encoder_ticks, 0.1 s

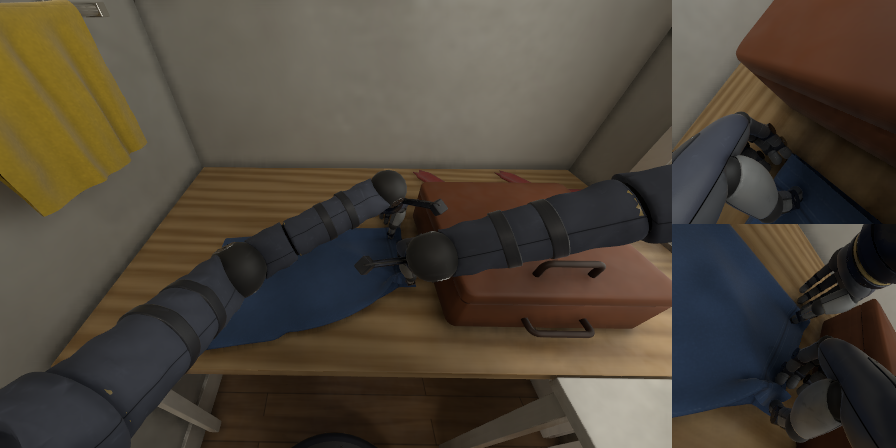R joints 111 29 -127 124 -129 70 -83, 486 -123 819, 2 -20 -98, 100 9 0, 20, tips 16 34 122, 21 67 124, 4 71 124, -12 68 122, -28 70 109. L joints 65 -2 -62 68 32 -75 40, 637 -101 819, 0 0 -100, -95 33 0, 33, tips 15 -23 124, 21 -70 125, 4 -72 125, -13 -68 122, -28 -70 109. Torso joints 581. Base. Head 6 43. Camera 131 8 1298, 73 7 -68, 10 -100 0
3306,2381,606,3453,575,2849,1106,20,16,34,122,21,67,124,4,71,124,-12,68,122,-28,70,109,2788,2031,1338,2819,2413,1195,2503,33,15,-23,124,21,-70,125,4,-72,125,-13,-68,122,-28,-70,109,581,0,0,2048,2112,2538

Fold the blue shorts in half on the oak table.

3304,2380,605,3450,577,2846,1103,2,17,44,119,20,58,122,4,66,124,-12,65,122,-27,67,109,2785,2031,1336,2815,2410,1201,2503,18,17,-38,121,21,-63,124,4,-68,124,-13,-66,122,-28,-69,109,581,0,0,2048,2112,2539
